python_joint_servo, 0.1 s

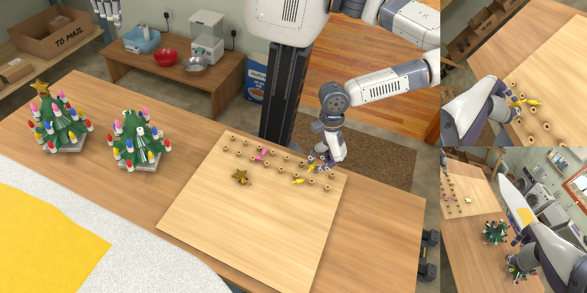R joints 70 83 -40 109 103 -82 -7, 460 -381 383, 0 0 -100, 83 57 0, 11, tips 15 29 124, 15 66 125, 7 44 75, -10 40 66, -21 39 60. L joints 93 61 -118 121 -117 75 -30, 454 274 82, 7 -40 -91, -19 -90 39, 3, tips 16 -33 124, 16 -58 125, 7 -45 64, -10 -42 57, -22 -41 52. Torso joints 723. Base. Camera 1127 301 843, -59 -31 -74, -46 89 0
right.servo_j([1.222, 1.453, -0.702, 1.904, 1.794, -1.432, -0.115])
right.gripper.move(0.011)
right.move_thumb(0.015, 0.029, 0.124)
right.move_index(0.015, 0.066, 0.125)
right.move_middle(0.007, 0.044, 0.075)
right.move_ring(-0.010, 0.040, 0.066)
right.move_little(-0.021, 0.039, 0.060)
left.servo_j([1.627, 1.057, -2.063, 2.109, -2.047, 1.309, -0.530])
left.gripper.move(0.003)
left.move_thumb(0.016, -0.033, 0.124)
left.move_index(0.016, -0.058, 0.125)
left.move_middle(0.007, -0.045, 0.064)
left.move_ring(-0.010, -0.042, 0.057)
left.move_little(-0.022, -0.041, 0.052)
torso.move(0.723)
base.move(0.000, 0.000, 0.000)

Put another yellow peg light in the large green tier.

right.move_index(0.015, 0.065, 0.125)
right.move_middle(0.006, 0.044, 0.075)
right.move_ring(-0.010, 0.040, 0.065)
right.move_little(-0.021, 0.039, 0.059)
left.servo_j([1.627, 1.057, -2.063, 2.110, -2.049, 1.310, -0.529])
left.gripper.move(0.000)
left.move_thumb(0.016, -0.040, 0.122)
left.move_index(0.016, -0.052, 0.123)
left.move_ring(-0.010, -0.044, 0.056)
left.move_little(-0.021, -0.042, 0.051)
